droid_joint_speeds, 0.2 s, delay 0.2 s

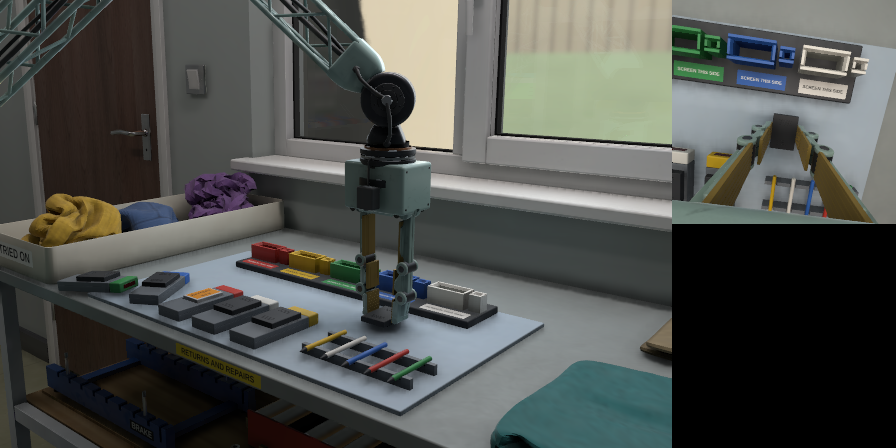R joints 57 45 88 0 47 -57, 505 -727 46, 0 0 -100, 0 -100 0, 46. Torso joints 19. Base. Camera -414 -1410 439, 74 64 -22, 65 -76 0

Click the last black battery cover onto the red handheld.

[-0.05, -0.30, 0.57, 0.00, -0.26, 0.05, 0.81, 0.000, 0.000, 0.000, 0.00]
